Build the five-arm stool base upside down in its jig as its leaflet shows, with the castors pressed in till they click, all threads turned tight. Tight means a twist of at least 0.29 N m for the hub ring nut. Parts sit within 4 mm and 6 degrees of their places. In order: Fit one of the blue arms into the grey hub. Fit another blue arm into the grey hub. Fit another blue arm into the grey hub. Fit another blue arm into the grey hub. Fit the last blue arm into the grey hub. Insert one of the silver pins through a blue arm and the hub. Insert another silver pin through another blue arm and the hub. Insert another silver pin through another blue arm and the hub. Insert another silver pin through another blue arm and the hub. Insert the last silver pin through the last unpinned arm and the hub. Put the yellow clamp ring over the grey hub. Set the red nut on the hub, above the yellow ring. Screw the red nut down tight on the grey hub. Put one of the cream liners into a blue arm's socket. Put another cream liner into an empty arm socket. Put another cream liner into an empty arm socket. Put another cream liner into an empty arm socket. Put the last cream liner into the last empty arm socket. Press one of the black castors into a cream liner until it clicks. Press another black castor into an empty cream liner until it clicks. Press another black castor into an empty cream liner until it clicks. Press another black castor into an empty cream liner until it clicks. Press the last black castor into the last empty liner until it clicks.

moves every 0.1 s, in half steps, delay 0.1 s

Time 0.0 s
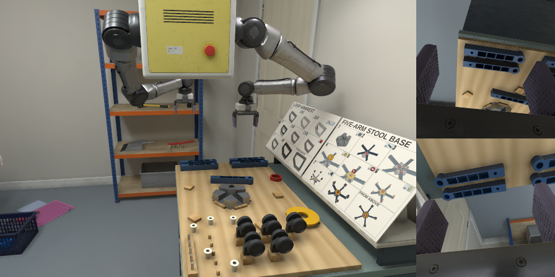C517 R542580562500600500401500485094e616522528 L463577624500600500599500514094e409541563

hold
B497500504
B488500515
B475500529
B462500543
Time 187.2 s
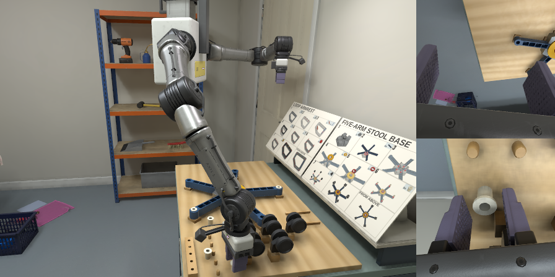C517 R517639400500600500468500595036e478529432 L587529584500600500480500402094e575497664

hold
hold
hold
hold
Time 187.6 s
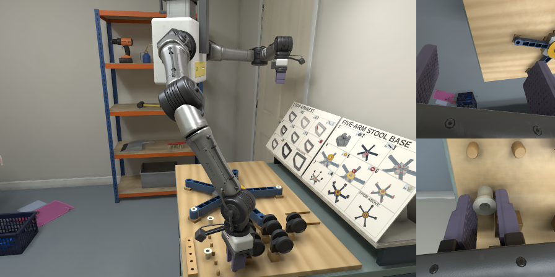C517 R517639400500600500468500595023e478529432 L587529584500600500480500402094e575497664

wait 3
R500496500
R500484500
R500466500
R504440507501500502500
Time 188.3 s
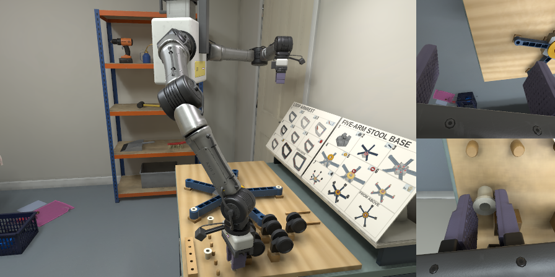C517 R517637400500600500468500595022e476525431 L587529584500600500480500402094e575497664

R511418517501500504500e476426472
R524412535497500507500
R534420554497500509500
R542444573497500514500
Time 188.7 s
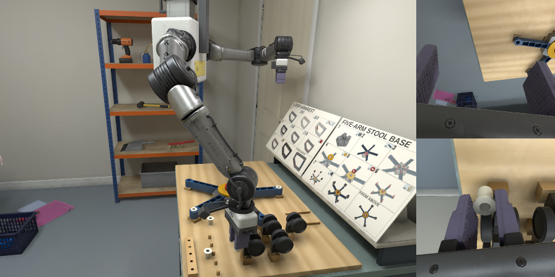C517 R521620405497600498468501595022e472511426 L587529584500600500480500402094e575497664

R549464583495500518500
R556484590495500518500
R557498592495500518500
R555508591495500518500e575524522
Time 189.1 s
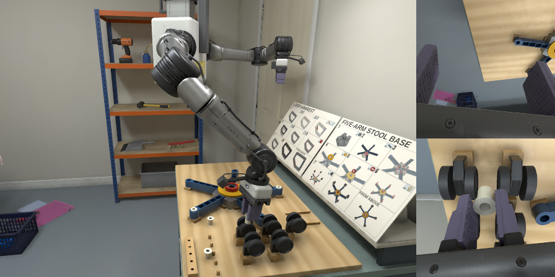C517 R531613423485599495468500595022e481512427 L587529584500600500480500402094e575497664

R555514591494500516500e582526529
R554524587494500516500e583534538
R549534580494500516500e582542546
R537542562496500512500e564544544
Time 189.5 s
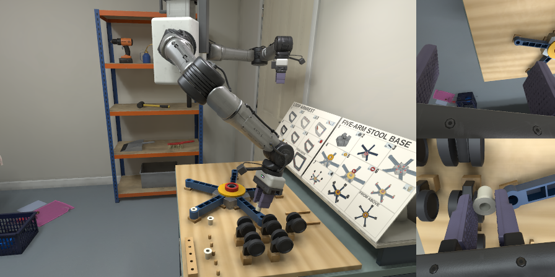C517 R543617443472596490468500595022e499520435 L587529584500600500480500402094e575497664

R521546539e544540536
R508538516499500503500e524526525
R502526503e512516514
hold
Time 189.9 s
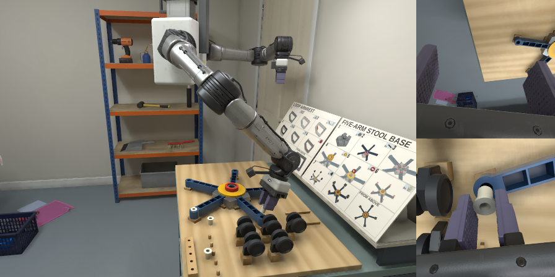C517 R548626450468594489468500595022e505526441 L587529584500600500480500402094e575497664

R499504498
hold
hold
R498510501
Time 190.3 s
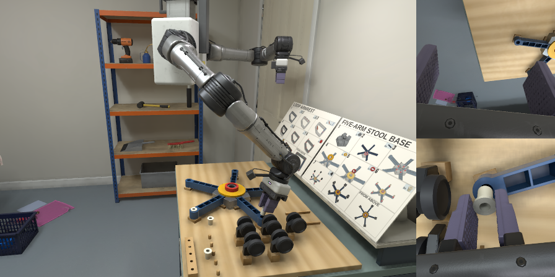C517 R548627450468594489468500595022e506526441 L587529584500600500480500402094e575497664

R498518501499500498500
R500514500501500494500
R503504501504500488500
R499500498508500476500
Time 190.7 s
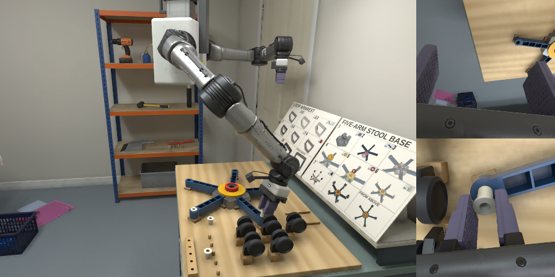C517 R548629450471595490468500595022e504527441 L587529584500600500480500402094e575497664

R496502498511500466500
R493506497512500465500
R494510499511500471500
R497516499508500480500
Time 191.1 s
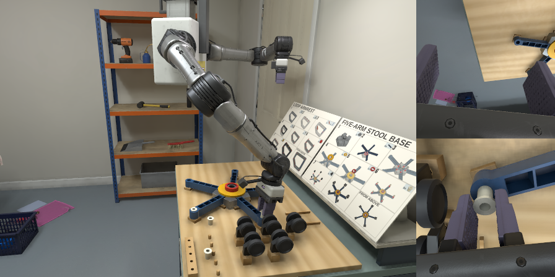C517 R547630449493600497468501595022e494525435 L587529584500600500480500402094e575497664

R499520498503500491500
R499514498499500496500
R498506501
R498502501500500500500
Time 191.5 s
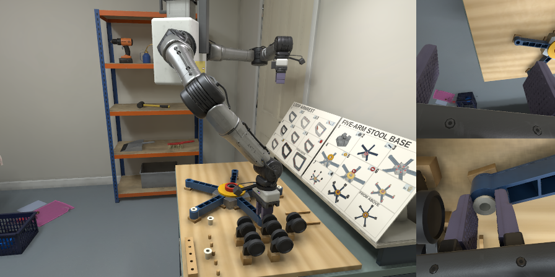C517 R546633449501600499468501595022e493527436 L587529584500600500480500402094e575497664

R500500500
hold
R500500500500500500514
R500500500
